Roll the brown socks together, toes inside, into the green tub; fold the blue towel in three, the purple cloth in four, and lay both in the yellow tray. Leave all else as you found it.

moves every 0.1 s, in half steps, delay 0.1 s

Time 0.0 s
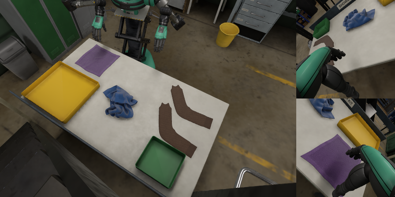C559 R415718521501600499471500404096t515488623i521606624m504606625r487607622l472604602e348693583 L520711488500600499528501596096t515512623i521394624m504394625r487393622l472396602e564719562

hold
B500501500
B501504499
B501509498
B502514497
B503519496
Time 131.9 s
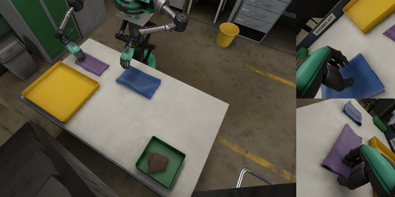C559 R367754499511599492583487446034t516522624i521571625m504571625r487571622l472573609e355700593 L465724453501600500553500585036t515479625i521428625m504427625r487427622l472425609e556679506

R505508497496500493500t501517496i500491498m500496499r500495500l500495500
R505506497496500493500
R505504497495500491500i500494499m500497500r500498500l500498500
R506504499495500491500t500505499i500495499m500497500r500498500l500498500
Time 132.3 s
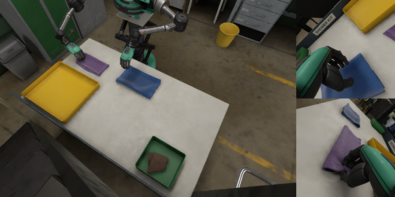C559 R368755498515598490583482447014t516537621i521564624m504567624r487565622l472567609e355701594 L465724453501600500553500585036t515479625i521428625m504427625r487427622l472425609e556679506

R506506499494500490500t500504499i500496499r500497500l500497500
R505506497493500488500t500505499i500496499m500498500
R505506497491500485500m500498500r500498500l500497500
R505506497491500485500i500496500r500498500
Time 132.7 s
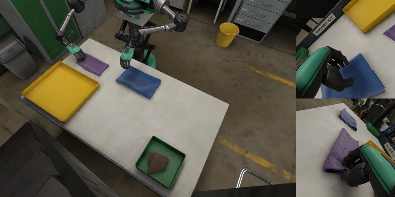C559 R369755497523596485581473448009t516539621i521561624m504564624r487562622l472564609e356703594 L465724453501600500553500585036t515479625i521428625m504427625r487427622l472425609e556679506

Rt500504499m500498500
R503508501t500504499i500495499m500497500r500498500l500499500
Rt500505499l500498500
Ri499495499r500498500
Rm500497499
Rt500505499
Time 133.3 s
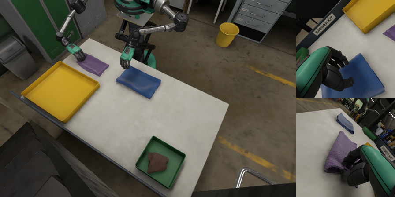C559 R369755497528594481579466449007t516540621i520560625m504563625r487559622l472561609e357705594 L465724453501600500553500585036t515479625i521428625m504427625r487427622l472425609e556679506

Rt500506498i500494498m500496499l500499500
Rr500499500
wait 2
R505500497505500504500r500499500
R512488493506500510500
R528466484507500517500
R541446476507500519500t500507498r500499500l500499500
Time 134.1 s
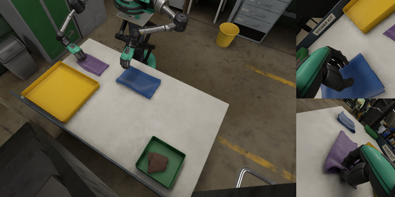C559 R371754496524596484581472448007t516539621i521560624m504562625r487558622l472560609e357704594 L465724453501600500553500585036t515479625i521428625m504427625r487427622l472425609e556679506

R559432465505500520500
R571432458501502521500
R581440452499502522500i500494499m500497499e507462461
R585454452498502524500
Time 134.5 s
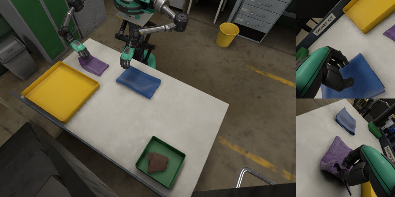C559 R383741489509599487583485447006t516539622i521560624m504562625r487558622l472559609e356698590 L465724453501600500553500585036t515479625i521428625m504427625r487427622l472425609e556679506

R584478453502500527500r500499500
R582502454505500527500t500508497i500494498m501497499l500499500
R577524454505500525500
R571536458504500523500m500497499r500499500
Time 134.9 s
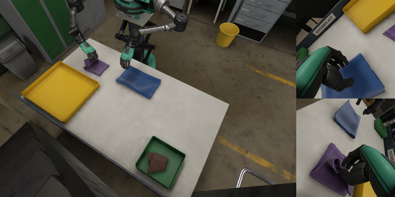C559 R399738479491599489584502446005t516539622i521558625m504561624r487557622l472559609e361692578 L465724453501600500553500585036t515479625i521428625m504427625r487427622l472425609e556679506

R562544463506500518500
R555544467505500513500e555498451
R543538475503500510500t500509497
R533528481502500508500
